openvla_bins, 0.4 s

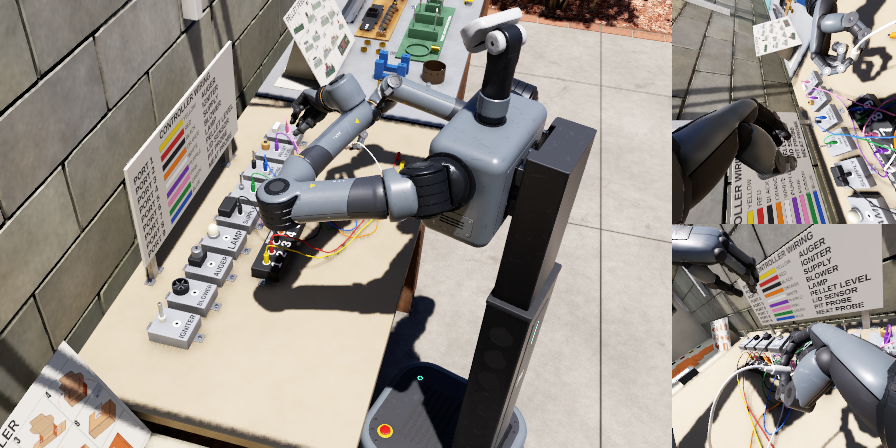R 29 -205 2010, -8 93 -35, -99 -10 -4, 0, tips 16 33 107, 25 55 108, 6 45 63, -14 43 57. L -96 -250 1856, -64 60 48, 7 66 -75, 25, tips 17 -26 124, 25 -68 125, 6 -68 125, -13 -40 67. Base. Camera 1361, 3 -75 -66

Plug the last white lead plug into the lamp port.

72 138 88 77 102 126 1 129 129 127 128 128 128 128 128 128 128 128 128 128 128 128 128 128 128 67 128 128 128 128 128 128 128 128 128 128 128 128 128 128 128
